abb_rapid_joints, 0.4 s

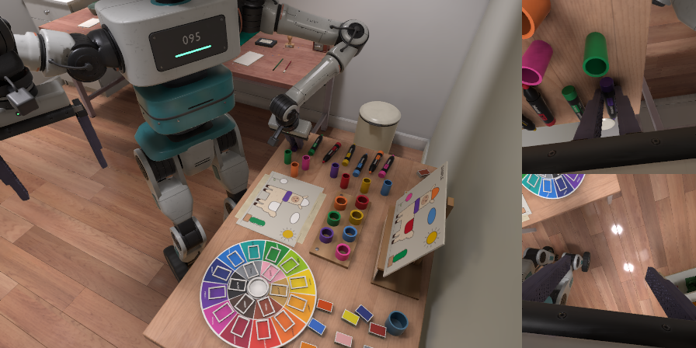R joints -2 114 22 115 -60 96 -149, 336 -381 337, 0 0 -100, 0 -100 0, 128. L joints 76 46 -114 126 -108 97 23, 239 290 18, -23 44 -87, -89 -45 0, 19. Torso joints 376. Base. Camera 912 -332 759, -59 41 -70, 59 81 -2
T_ROB_R: MoveAbsJ [-1.9,114.2,21.7,114.6,-59.9,96.1,-148.6], vmax, fine, tool0;
T_ROB_R: g_MoveTo 128.0;
T_ROB_L: MoveAbsJ [75.6,46.3,-113.9,126.2,-107.8,97.0,22.9], vmax, fine, tool0;
T_ROB_L: g_MoveTo 19.3;
Set_torso [376.3];
Set_base [0.0,0.0,0.0];

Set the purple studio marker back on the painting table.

T_ROB_L: g_MoveTo 38.3;
Set_base [-0.2,0.0,0.0];
